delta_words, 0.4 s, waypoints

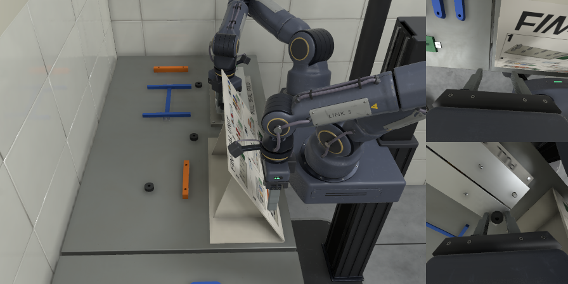R 41 825 1149, 1 100 1, 69 0 -72, 36. L 134 716 653, 0 100 0, -3 0 100, 65. Base. Camera 1759, 0 65 76, 100 0 0

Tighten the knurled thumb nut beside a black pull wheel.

R right 0 close 36 L right 0 B500500500
